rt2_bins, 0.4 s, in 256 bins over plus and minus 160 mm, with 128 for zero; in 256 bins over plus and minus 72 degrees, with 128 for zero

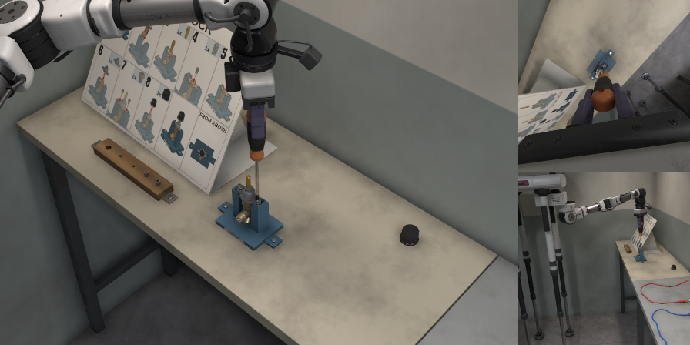R 760 -117 261, 2 0 -100, -65 -76 -1, 31. Base. Camera 106 -751 1025, 52 50 -69, 69 -72 -1

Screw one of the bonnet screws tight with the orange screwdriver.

0 128 128 128 128 129 215 255 128 128 128
